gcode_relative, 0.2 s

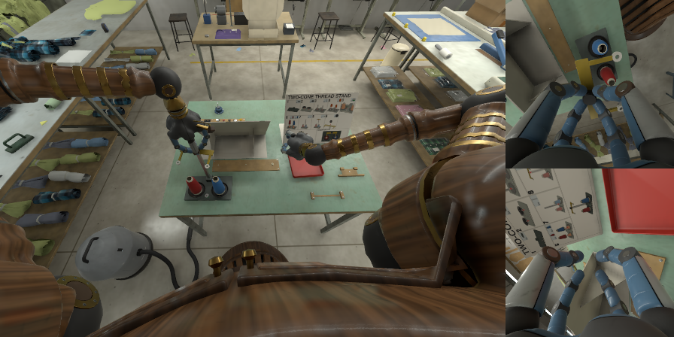R 643 -335 164, 77 -5 -63, -23 91 -35, 40, tips 0 -29 179, 30 0 179, 0 30 179, -30 0 179. L 585 134 302, -1 0 -100, -97 -24 1, 23, tips 0 21 178, 21 0 178, 0 -21 178, -21 0 179. Base. Head -11 58. Camera 104 -14 862, 51 -10 -85, -20 -98 0

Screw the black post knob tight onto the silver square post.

T1 G91 G1 X-7.0 Y14.7 Z9.4 A-2.8 B0.7 C6.3 S40.2
T2 G91 G1 X-0.3 Y-0.3 Z-0.5 A0.0 B0.0 C-20.2 S7.7
